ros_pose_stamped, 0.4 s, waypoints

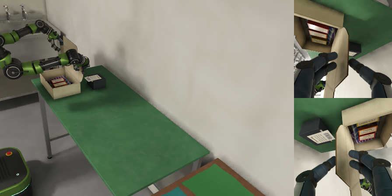R 685 -200 233, 19 68 -71, -96 26 0, 21, tips 0 -18 146, 12 20 146, -12 20 146. L 691 197 234, 18 -69 -71, 97 25 0, 22, tips 0 20 146, 12 -19 147, -12 -20 147. Base. Camera -20 -1814 1071, 54 66 -52, 80 -59 9
right_pose: {position: {x: 0.6850, y: -0.1996, z: 0.2333}, orientation: {x: -0.561, y: 0.733, z: 0.231, w: 0.306}}
right_gripper: {position: 0.0207}
right_thumb: {thumb_x: 0.0000, thumb_y: -0.0181, thumb_z: 0.1457}
right_index: {index_x: 0.0115, index_y: 0.0198, index_z: 0.1464}
right_middle: {middle_x: -0.0115, middle_y: 0.0197, middle_z: 0.1465}
left_pose: {position: {x: 0.6905, y: 0.1973, z: 0.2341}, orientation: {x: 0.564, y: 0.731, z: -0.236, w: 0.302}}
left_gripper: {position: 0.0222}
left_thumb: {thumb_x: 0.0000, thumb_y: 0.0197, thumb_z: 0.1455}
left_index: {index_x: 0.0115, index_y: -0.0193, index_z: 0.1468}
left_middle: {middle_x: -0.0115, middle_y: -0.0197, middle_z: 0.1468}
base: {forward: 0.0000, left: 0.0000, turn_left: 0.000}

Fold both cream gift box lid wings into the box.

right_gripper: {position: 0.0047}
right_thumb: {thumb_x: 0.0000, thumb_y: -0.0087, thumb_z: 0.1458}
right_index: {index_x: 0.0115, index_y: 0.0120, index_z: 0.1464}
right_middle: {middle_x: -0.0115, middle_y: 0.0119, middle_z: 0.1465}
left_pose: {position: {x: 0.6912, y: 0.1977, z: 0.2340}, orientation: {x: 0.566, y: 0.730, z: -0.233, w: 0.305}}
left_gripper: {position: 0.0070}
left_thumb: {thumb_x: 0.0000, thumb_y: 0.0118, thumb_z: 0.1455}
left_index: {index_x: 0.0115, index_y: -0.0105, index_z: 0.1468}
left_middle: {middle_x: -0.0115, middle_y: -0.0119, middle_z: 0.1468}
base: {forward: 0.0003, left: -0.0007, turn_left: 0.000}
